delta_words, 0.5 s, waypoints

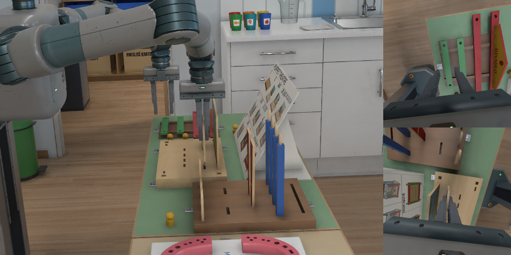R 13 556 1619, 0 100 0, -100 0 -1, 5. L -128 606 2067, 0 100 0, 100 0 1, 46. Base. Camera 660, -1 31 95, 100 4 0

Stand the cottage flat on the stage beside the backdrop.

R down 25 tipaway 0 close 5 L right 0 B500501500
